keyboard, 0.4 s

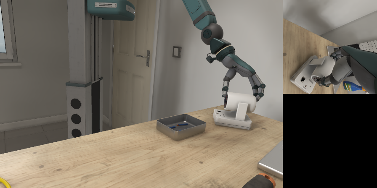R 339 156 634, -12 91 -39, 96 0 -28, 79, tips 13 1 124, 22 95 125, 4 96 125. Camera 255, 2 26 97, 100 -6 0

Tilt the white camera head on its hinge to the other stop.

> f3 x15 thumb 1 1 1 index 0 0 1
